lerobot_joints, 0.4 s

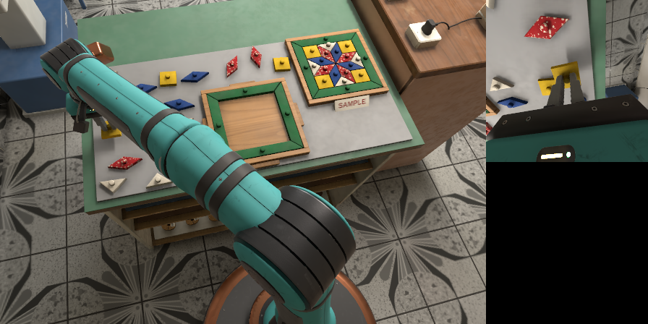R joints -34 12 95 0 73 34, 642 399 72, 0 0 -100, 0 100 0, 12. Base. Camera 147 191 815, 39 -14 -91, -22 -97 5
{"j1.pos": -34.4, "j2.pos": 11.6, "j3.pos": 95.0, "j4.pos": 0.0, "j5.pos": 73.3, "j6.pos": 34.4, "grip.pos": 11, "forward.pos": 0.0, "left.pos": 0.0, "turn_left.pos": 0.0}

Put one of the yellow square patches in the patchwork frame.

{"j1.pos": -27.3, "j2.pos": 3.2, "j3.pos": 103.7, "j4.pos": 0.0, "j5.pos": 73.1, "j6.pos": 27.2, "grip.pos": 0, "forward.pos": 0.1, "left.pos": 0.1, "turn_left.pos": 0.0}
